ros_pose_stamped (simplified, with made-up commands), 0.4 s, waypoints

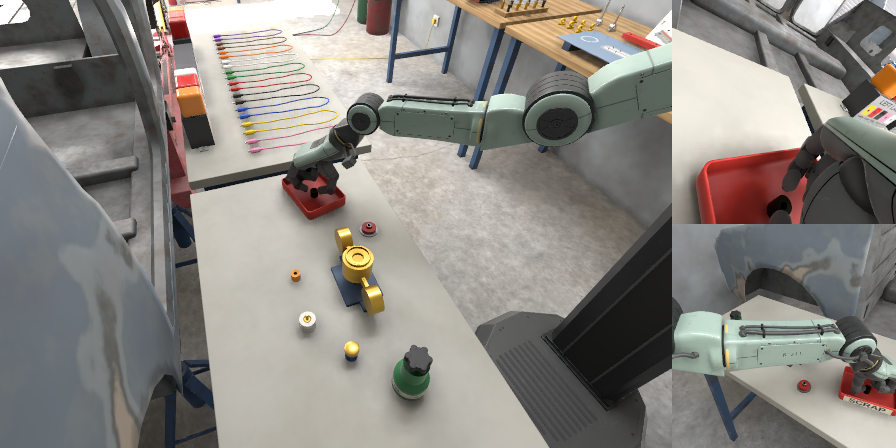R 643 -552 16, 0 0 -100, 76 -65 0, 12, tips 22 33 129, 24 77 131, 8 53 82, -14 49 72. Camera 879 115 642, -28 -63 -73, -91 41 0
pose: {position: {x: 0.6433, y: -0.5517, z: 0.0158}, orientation: {x: 0.908, y: 0.419, z: -0.002, w: 0.000}}
gripper: {position: 0.0123}
thumb: {thumb_x: 0.0222, thumb_y: 0.0331, thumb_z: 0.1289}
index: {index_x: 0.0243, index_y: 0.0765, index_z: 0.1313}
middle: {middle_x: 0.0083, middle_y: 0.0526, middle_z: 0.0816}
ring: {ring_x: -0.0135, ring_y: 0.0494, ring_z: 0.0719}

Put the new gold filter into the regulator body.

pose: {position: {x: 0.6460, y: -0.5482, z: 0.0349}, orientation: {x: 0.902, y: 0.431, z: -0.002, w: 0.000}}
gripper: {position: 0.0152}
thumb: {thumb_x: 0.0222, thumb_y: 0.0321, thumb_z: 0.1289}
index: {index_x: 0.0233, index_y: 0.0805, index_z: 0.1303}
middle: {middle_x: 0.0083, middle_y: 0.0527, middle_z: 0.0897}
ring: {ring_x: -0.0135, ring_y: 0.0484, ring_z: 0.0789}
